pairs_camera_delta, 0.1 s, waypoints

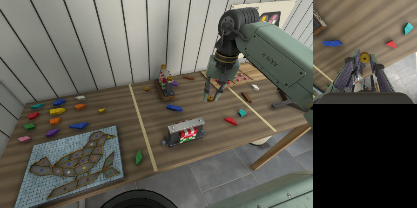R 207 -31 536, 1 70 72, 96 20 -21, 24. Base. Camera 486, 0 -71 -71

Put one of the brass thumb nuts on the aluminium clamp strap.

position x=-30 y=+19 z=-44 rotation rx=-0.7 ry=-8.7 rz=-8.2 grip=-9 | base forward=+0 left=+1 turn_left=+0.0
